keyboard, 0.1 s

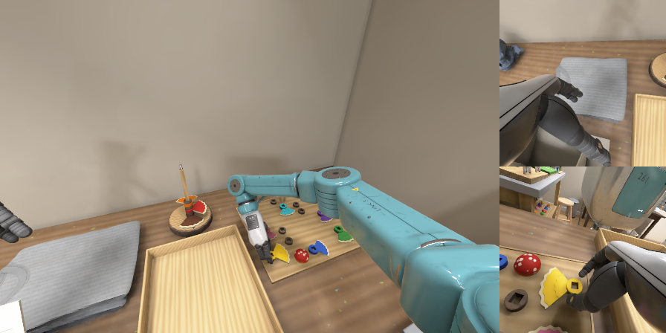R 60 500 379, 38 93 -3, -1 -3 -100, 22, tips 15 21 124, 15 72 125, 7 43 74. L -389 245 226, 50 86 -2, 78 -47 -41, 96, tips 15 12 123, 21 -106 124, 4 -106 125. Base. Head -36 28. Camera 530, 0 47 88, 100 0 0

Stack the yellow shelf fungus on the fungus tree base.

R> d1 f2 x6 thumb 1 2 -1 index 1 -2 -1
